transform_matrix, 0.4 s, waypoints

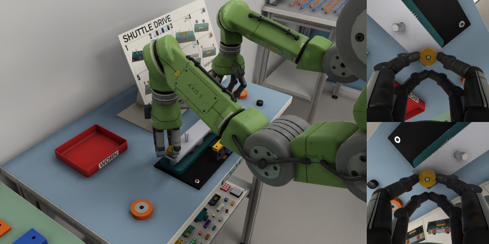R 486 -196 951, 0 0 -100, 59 81 0, 24, tips 18 -21 146, 18 20 146, -18 7 146, -18 -4 146. L 484 107 951, 0 0 -100, -73 69 0, 24, tips 18 20 146, 18 -20 146, -18 -4 146, -18 7 146. Base. Camera 75 637 1530, 45 -67 -59, -82 -57 2
right matrix: -0.805 0.593 0.001 0.486 0.593 0.805 0.001 -0.196 0.000 0.002 -1.000 0.951; gripper: 0.024; thumb: 0.018 -0.021 0.146; index: 0.018 0.020 0.146; middle: -0.018 0.007 0.146; ring: -0.018 -0.004 0.146
left matrix: -0.686 -0.728 0.000 0.484 -0.728 0.686 0.000 0.107 0.000 0.000 -1.000 0.951; gripper: 0.024; thumb: 0.018 0.020 0.146; index: 0.018 -0.020 0.146; middle: -0.018 -0.004 0.146; ring: -0.018 0.007 0.146
base: 0.000 0.000 0.000

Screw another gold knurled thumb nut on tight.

right matrix: -0.049 0.999 0.000 0.471 0.999 0.049 0.004 -0.203 0.004 0.000 -1.000 0.951; gripper: 0.009; thumb: 0.018 -0.010 0.142; index: 0.018 0.004 0.140; middle: -0.018 -0.010 0.138; ring: -0.018 0.014 0.137
left matrix: -0.997 0.077 -0.002 0.488 0.077 0.997 -0.004 0.092 0.001 -0.004 -1.000 0.952; gripper: 0.009; thumb: 0.018 0.010 0.142; index: 0.018 -0.005 0.141; middle: -0.018 0.012 0.138; ring: -0.018 -0.008 0.139
